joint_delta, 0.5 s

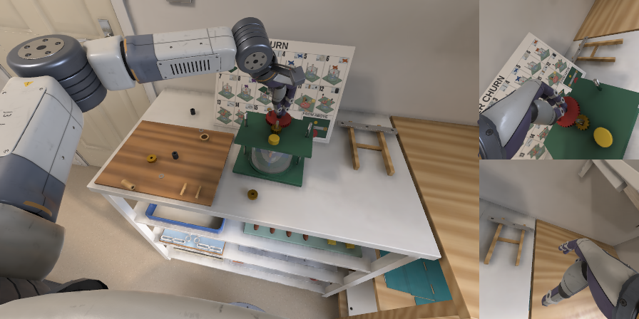R joints 133 74 -122 112 71 -78 65, 527 -412 234, 1 0 -100, 89 -46 1, 96, tips 15 -13 123, 24 106 124, 6 106 125, -10 40 66, -21 39 60. L joints 95 27 -91 92 74 -59 35, 609 7 169, 1 -1 -100, -81 58 -1, 0, tips 16 -45 123, 24 -52 125, 6 -45 123, -10 -41 62, -22 -40 56. Torso joints 645. Base. Head 12 51. Camera 121 17 532, 62 13 -77, 21 -98 0

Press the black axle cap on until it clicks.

R502501501502501498500500t500501500i500499500m500500500r500500499l500500500 L510499509498515483492500t500496499i499504499m500499501r500500501l500500501 B500500500
